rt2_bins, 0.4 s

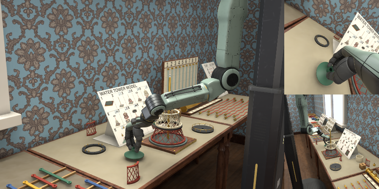R 387 244 812, 2 -2 -100, 94 -33 2, 15, tips 20 38 148, 31 73 149, 8 71 149, -14 52 67. Base. Camera -400 1252 1348, 58 -78 -22, -80 -60 1

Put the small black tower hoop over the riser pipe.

0 127 128 116 128 129 128 255 128 125 129 128 129 129 128 130 129 128 128 128 128 128 128
